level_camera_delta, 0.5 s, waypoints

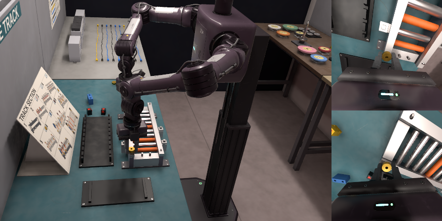R -132 812 1327, 0 100 0, 63 0 -78, 26. L -70 812 971, 0 100 0, 94 0 33, 26. Base. Camera 898, 4 53 84, 100 -8 0

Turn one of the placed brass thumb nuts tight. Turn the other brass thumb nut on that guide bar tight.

R500500500500528500490 L501501500500501500490 B500500500
